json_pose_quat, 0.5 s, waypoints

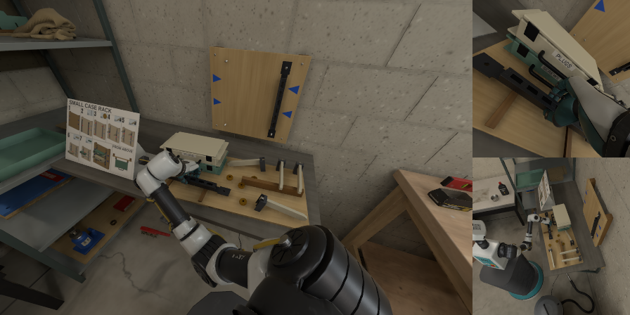R 531 -332 42, 3 -6 -100, 42 -90 7, 23, tips 15 32 124, 21 70 125, 4 70 125, -13 70 121, -27 67 109. Base. Head -51 36. Camera 84 -72 557, 46 -63 -62, -78 -63 6
{"arm": {"position": [0.531, -0.332, 0.042], "rotation": [0.034, 0.976, 0.216, 0.009], "gripper": 0.023, "thumb": [0.015, 0.032, 0.124], "index": [0.021, 0.070, 0.125], "middle": [0.004, 0.070, 0.125], "ring": [-0.013, 0.070, 0.121], "little": [-0.027, 0.067, 0.109]}, "base": [0.000, 0.000, 0.000], "head": [-0.895, 0.620]}

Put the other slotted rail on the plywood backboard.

{"arm": {"position": [0.539, -0.362, 0.142], "rotation": [0.097, 0.939, 0.324, -0.062], "gripper": 0.008, "thumb": [0.017, 0.056, 0.115], "index": [0.020, 0.056, 0.122], "middle": [0.005, 0.062, 0.123], "ring": [-0.013, 0.068, 0.121]}, "head": [-0.880, 0.619]}
